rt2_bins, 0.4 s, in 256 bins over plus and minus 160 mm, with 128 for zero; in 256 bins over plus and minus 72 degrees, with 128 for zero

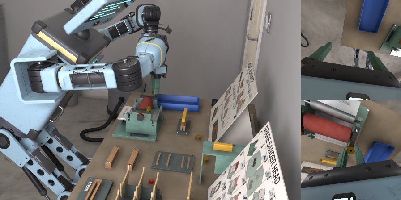R 457 21 142, 0 1 -100, -53 84 1, 23. L 386 281 211, 0 0 -100, 0 -100 0, 110. Base. Camera 699 -1559 752, -15 91 -38, 98 18 4

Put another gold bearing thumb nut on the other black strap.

0 128 128 123 128 128 128 220 128 128 128 128 128 128 0 128 128 128
